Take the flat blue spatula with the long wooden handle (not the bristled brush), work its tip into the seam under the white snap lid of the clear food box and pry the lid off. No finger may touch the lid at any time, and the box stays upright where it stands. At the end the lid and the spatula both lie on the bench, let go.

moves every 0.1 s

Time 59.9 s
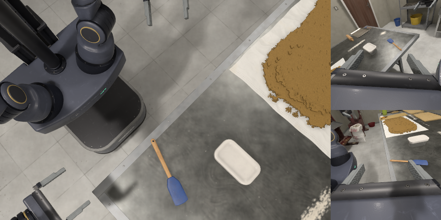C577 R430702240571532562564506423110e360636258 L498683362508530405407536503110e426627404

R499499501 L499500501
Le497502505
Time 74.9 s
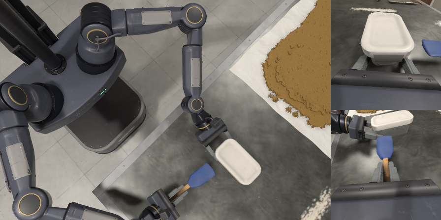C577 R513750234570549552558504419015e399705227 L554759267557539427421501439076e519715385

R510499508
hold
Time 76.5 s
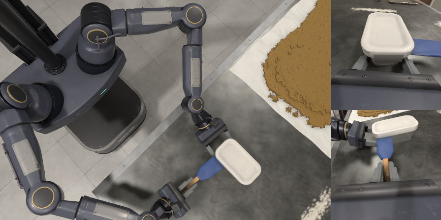C577 R521749240569548554559505419015e406706230 L554759267557539427421500439076e519715385

R499496500503500496500
R499496500503500496500 L499503500
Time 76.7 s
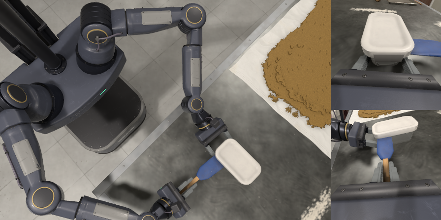C577 R521749240570547554559506420015e406706230 L554759267557538427421500439076e519716385

R499494500503500496500 L499504500
R499494501504500495500 L499505501
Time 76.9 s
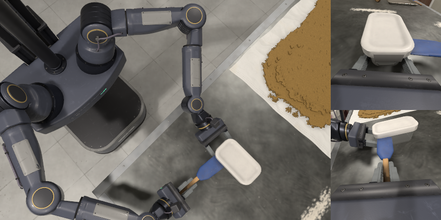C577 R521749240570546554559506419015e406706230 L554759266556538427421500439076e519716385

R500494501
R500493501505500494500 L499506502
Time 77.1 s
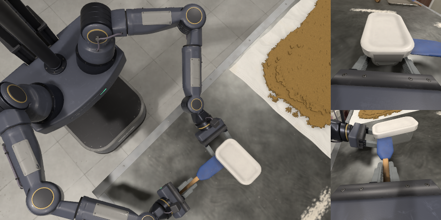C577 R521749240570546555559506420015e406707230 L554759266557538427421500439076e519717386

hold
L499506501
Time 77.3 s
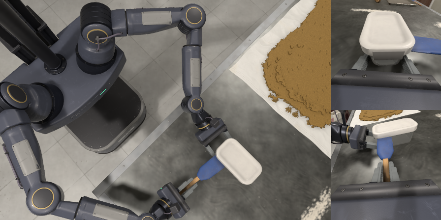C577 R521748240571544555559506419015e405707230 L554759267557538427421500439076e519717386

R499496501 L499506501
hold
R499497501
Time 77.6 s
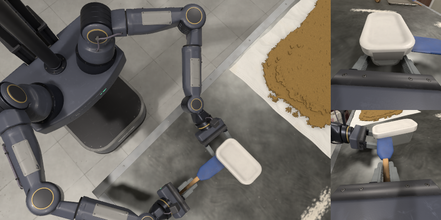C577 R521748240571544555559506419015e405707230 L554759267557538427421500439076e519717386

R499501500502500497500 L499504501
R500504498 L499502501
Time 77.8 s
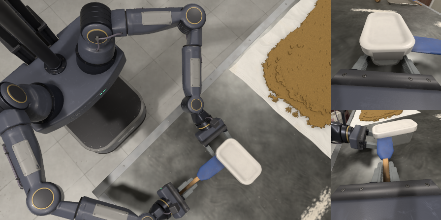C577 R521748240571543556559505420015e405708230 L554759266557538427421501439076e519717385

R505505493501501498500
R511503487500502499500
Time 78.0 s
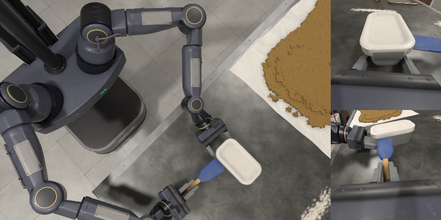C577 R523749238573541555559505419015e407710231 L554759267557538427421501439076e519716385

R514501485500502500500
R514500485500503500500 L499501501
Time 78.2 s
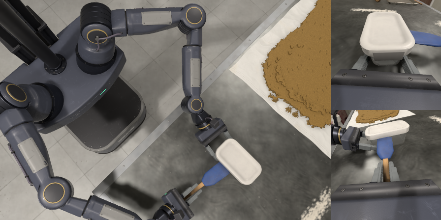C577 R526749234573541554557506418015e411711234 L554759267557538427421501439076e519716385

R510500491
R506500498
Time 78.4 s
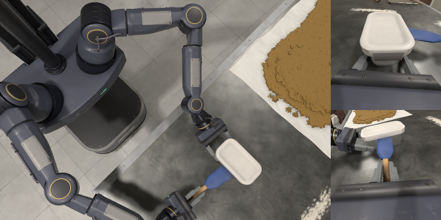C577 R528750233574541553556506418015e415712237 L554759267557538427421501439076e519716385

hold
hold
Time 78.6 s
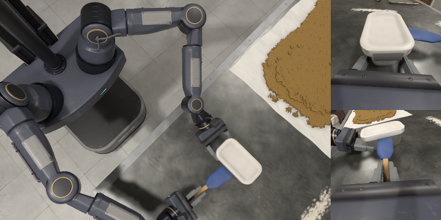C577 R529750233574541553556505418015e416713238 L554759267557538428421501438076e519716385

L498501500500500501500
hold
R499499500
R497499498
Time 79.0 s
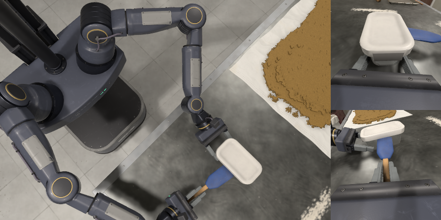C577 R529750233574541553556505418015e416713238 L554759267557538428421501438076e519716385

R495499497
R495497497
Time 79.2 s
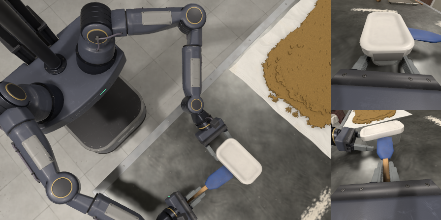C577 R528750232574541553556505417015e416713237 L554759267557538428421501438076e519716385

R497494499
R498493501499500501500
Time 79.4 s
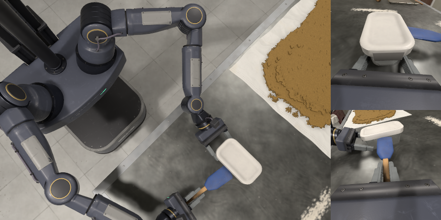C577 R528749232574541553556505417015e415712237 L554759267557539428421501438076e519716385

R498492501
R499491501499500501500
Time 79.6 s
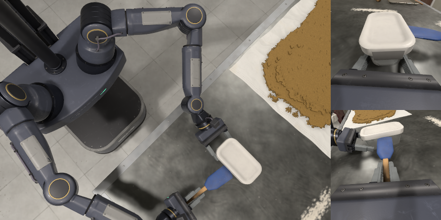C577 R527747232574543553556505417015e415711236 L554759267557539428421501438076e519716385

R499490501499500501500
R500491502498500502500
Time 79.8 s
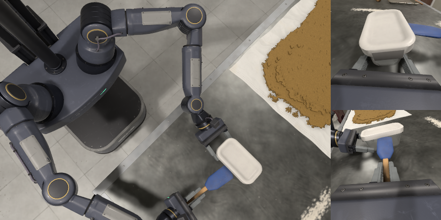C577 R528746232573544552556505417015e415709236 L554759267557538428421501438076e519716385

R501492502498500502500
R503492504497500502500
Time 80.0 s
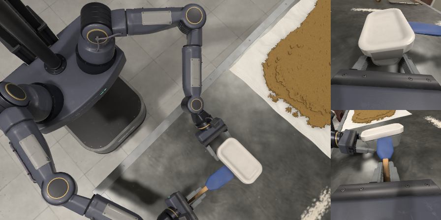C577 R528744232572546552556505417015e416707237 L554759267557538428421501438076e519716385

R504493505497500503500
R502495505
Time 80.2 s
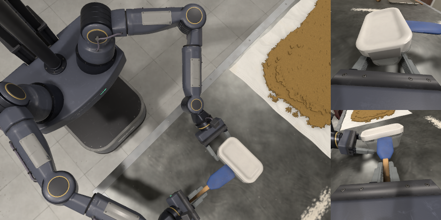C577 R529743233571549550556504417015e417705238 L554759267557539428421501438076e519716385

hold
hold
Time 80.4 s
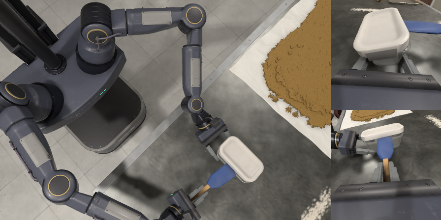C577 R529742234571549550556504417015e417704238 L554759267557539428421501438076e519716385

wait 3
R499499501
hold
hold
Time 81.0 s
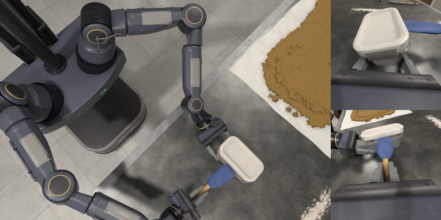C577 R529742234571549550556504417015e417705238 L554759267557539428421501438076e519716385

hold
R498494503496505503500 L498500500500500501529
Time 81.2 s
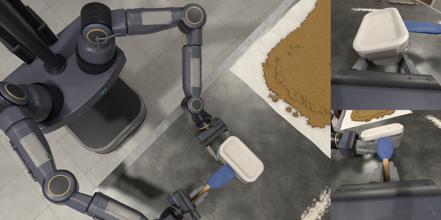C577 R530742234571550549555504417015e417705238 L554759267557539428421501438076e519716385

R497490506491510507500e483468490 L498499500
R496487507489513509500e486460495
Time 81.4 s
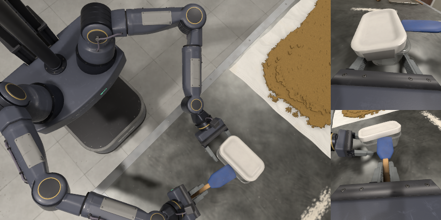C577 R529740235572558539547501412015e413697236 L554759267557539428421501438091e519716385

R498486509489513508500 L498498501
R501486512489513507500 L495497506500498500500
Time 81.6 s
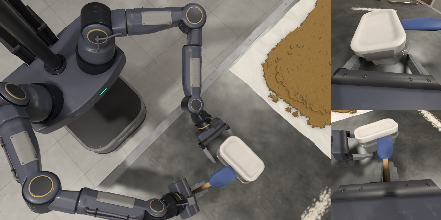C577 R529737237571565526538496408015e411688236 L553759267557539428421501438105e519715385

R501488514488512507500 L490497512500496500500
R501489516488512507500 L485495518500495500500e499498511
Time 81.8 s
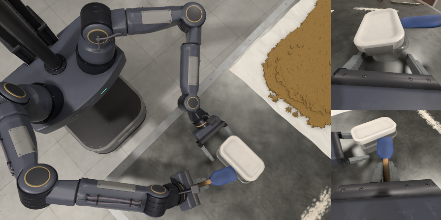C577 R530735240569571514530489405015e413678241 L551758270560539430424500435105e519716387

R501489517488512507500 L483493523500495500500
R501492519487512506500 L484488528
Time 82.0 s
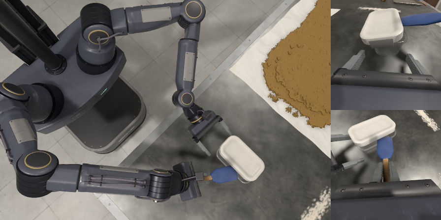C577 R530733244566575501522482404015e416669249 L547756276562539432426500433105e519715390

R503494519487511505500 L486485531500498500500
R505498515492507503500e518483536 L487483532
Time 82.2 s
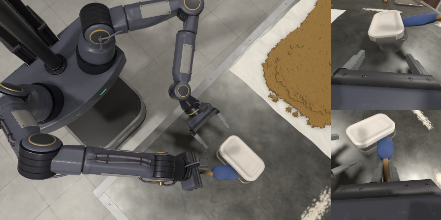C577 R532732248563577490516474405015e420662259 L544753283563539433427500432105e517713396

R507503511e515496521 L488483531
R508507509e513504513 L490485526
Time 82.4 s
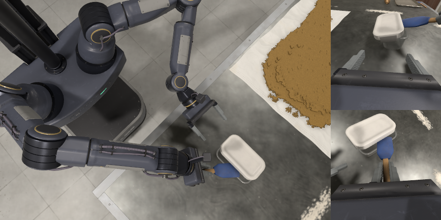C577 R533734250563577488515473405015e423660264 L542749290563539433427500432105e516709403

R510510511e514508513 L492489520
R511509511e514508514 L495494511
